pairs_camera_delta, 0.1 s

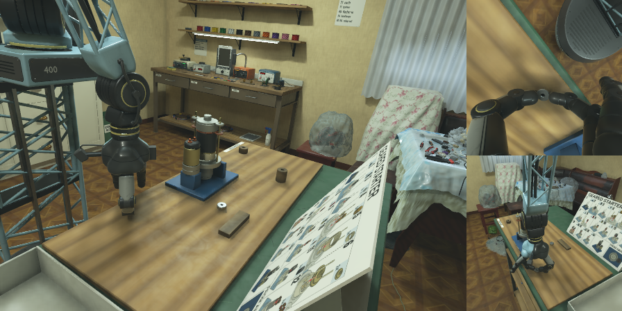R -253 120 690, -9 92 38, -30 -39 87, 17, tips 0 -22 157, 30 108 169, 0 18 160, -30 107 170. Base. Camera 426, 10 -92 -38

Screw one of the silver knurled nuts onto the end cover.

position x=+6 y=-25 z=-4 rotation rx=+0.2 ry=-2.4 rz=-1.0 grip=-15 thumb thumb_x=+0 thumb_y=+4 thumb_z=-2 index index_x=+0 index_y=-5 index_z=+3 middle middle_x=+0 middle_y=-6 middle_z=-2 ring ring_x=+0 ring_y=-5 ring_z=+3 | base forward=+0 left=+0 turn_left=+0.0
